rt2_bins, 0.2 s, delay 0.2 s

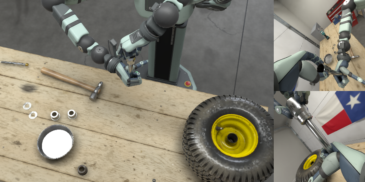R 501 31 298, -26 96 -5, 97 26 -2, 46, tips 6 -25 96, 17 34 55, 5 34 54, -8 29 52. L 513 -22 431, 2 -5 -100, -48 87 -5, 25, tips 13 -19 104, 20 -56 105, 5 -59 105, -8 -34 51. Camera 1081 174 1271, -46 -14 -88, -27 96 -2

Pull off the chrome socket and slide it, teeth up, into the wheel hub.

0 128 128 128 128 128 128 106 128 128 128 128 128 128 128 128 128 128 128 128 128 128 130 128 128 128 222 128 128 128 128 128 128 128 128 128 128 128 128
